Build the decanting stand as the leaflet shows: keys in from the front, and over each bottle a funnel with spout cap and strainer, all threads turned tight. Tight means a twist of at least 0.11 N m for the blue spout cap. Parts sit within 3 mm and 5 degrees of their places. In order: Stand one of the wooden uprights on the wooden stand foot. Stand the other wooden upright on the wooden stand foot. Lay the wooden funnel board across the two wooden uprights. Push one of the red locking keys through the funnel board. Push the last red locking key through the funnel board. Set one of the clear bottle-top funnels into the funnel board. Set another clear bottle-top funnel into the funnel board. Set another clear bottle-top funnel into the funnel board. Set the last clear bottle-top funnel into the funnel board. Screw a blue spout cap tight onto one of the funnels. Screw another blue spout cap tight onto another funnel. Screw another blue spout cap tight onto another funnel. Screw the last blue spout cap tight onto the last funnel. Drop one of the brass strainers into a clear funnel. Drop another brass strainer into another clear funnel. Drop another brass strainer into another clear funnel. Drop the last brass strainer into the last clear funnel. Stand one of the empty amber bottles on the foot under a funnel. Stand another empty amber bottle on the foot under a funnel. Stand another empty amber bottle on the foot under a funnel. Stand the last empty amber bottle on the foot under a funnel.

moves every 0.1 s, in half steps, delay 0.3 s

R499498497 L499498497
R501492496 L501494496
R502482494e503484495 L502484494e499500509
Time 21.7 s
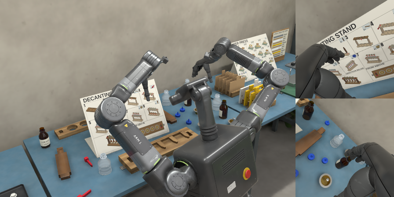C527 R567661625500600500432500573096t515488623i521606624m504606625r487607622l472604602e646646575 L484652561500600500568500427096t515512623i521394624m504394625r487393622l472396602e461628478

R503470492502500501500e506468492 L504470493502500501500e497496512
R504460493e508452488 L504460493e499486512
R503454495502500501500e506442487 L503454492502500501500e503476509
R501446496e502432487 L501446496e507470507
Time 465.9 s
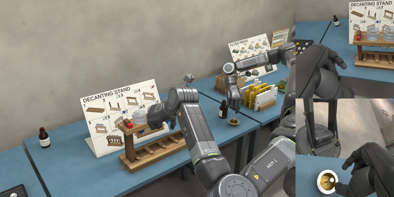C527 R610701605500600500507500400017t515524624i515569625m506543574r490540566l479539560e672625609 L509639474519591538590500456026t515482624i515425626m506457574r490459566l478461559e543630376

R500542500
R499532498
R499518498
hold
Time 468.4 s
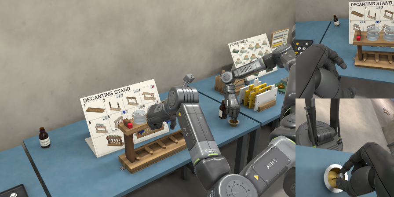C527 R609714605500600500507500400003t515533624i516557626m506543574r490540566l479539560e667628610 L509639474519590538590500456026t515482624i515425626m506457574r490459566l478461559e543630376

R488436493500504500500m500500497
R472418485500508500500m500500497r500500497l500500498
R452412475500512500500
R442410468500516500500m500500497r500501497l500500498
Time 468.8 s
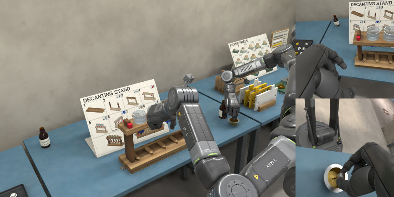C527 R609711605500600500507500400001t515534624i516556625m507544570r491540562l479539556e668628609 L509639474519591538590500456026t515482624i515425626m506457574r490459566l478461559e543630376

R437412467500518500500e482480504
R437412467500518500500m500500497l500501498e471478505
R437412467498516501500
R438412464498516501500m500501498r499501499
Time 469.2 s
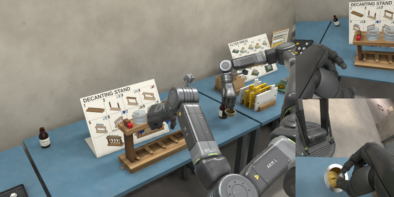C527 R601694600500600500498500400001t515534624i516556625m507544567r491540559l479539554e669625610 L509639474519591538590500456026t515482624i515425626m506457574r490459566l478461559e543630376

R436412465500518500500
R436412465500518500500m500501499r499501499l500501499
R437410467500518500500
R437410467500518500500e450468498
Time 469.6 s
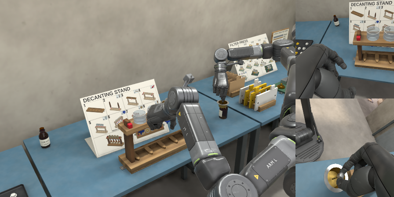C527 R588676593500600500486500401001t515534624i516556625m507544564r491541557l479540552e663621610 L508639474519591538590500456026t515482624i515425626m506457574r490459566l478461559e543629376

R438412466500518500500r500502499l500501500e449460496
R438412466500518500500
R436414465498518501500
R432414462499518503500
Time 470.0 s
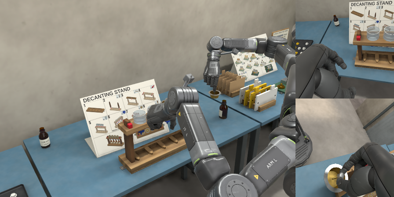C527 R574658586500600500474500403001t515534624i516556625m507545563r490541556l478541551e653616611 L508639474519591538590500456026t515482624i515425626m506457574r490459566l478461559e543629376

R427426460501520502500
R418444456500522500500e431464478
R409468451500524500500e424466473
R405490449500526500500e428476471
